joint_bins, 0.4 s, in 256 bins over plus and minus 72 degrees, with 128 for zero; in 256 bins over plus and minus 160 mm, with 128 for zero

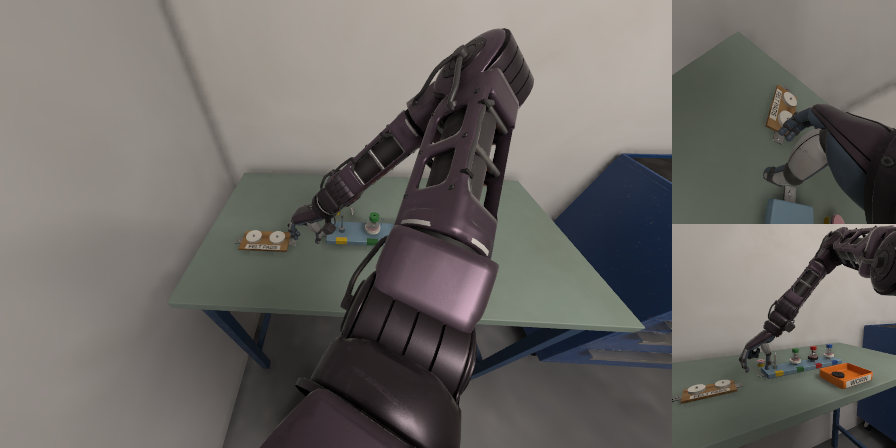R joints 2 119 -45 126 33 -8 69, 345 -377 912, 0 0 -100, 98 18 0, 47, tips 12 10 104, 19 69 105, 5 69 105, -8 34 56, -18 33 50. Torso joints 647. Base. Head -61 46. Camera 89 -74 1369, 34 -61 -72, -88 -48 0

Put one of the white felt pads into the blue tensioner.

72 137 186 105 146 128 134 148 128 128 128 128 128 128 128 128 128 128 128 128 128 128 128 129 128 128 128 128 128
